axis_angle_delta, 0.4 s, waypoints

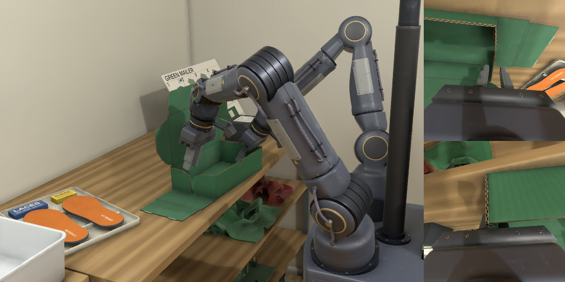R 475 -186 26, 55 -4 -83, 10 100 1, 13. L 507 85 98, 33 -3 -94, 10 100 1, 24. Base. Camera -160 1219 578, 44 -84 -30, -89 -45 -4

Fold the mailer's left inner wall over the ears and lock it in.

right position: 0.4 -0.2 -0.7; rotation: -0.54 -0.82 -0.21 2.0
left position: 0.8 8.6 -0.2; rotation: 0.12 0.99 0.00 9.8; gripper: 0.0
base: 0.0 0.0 0.0
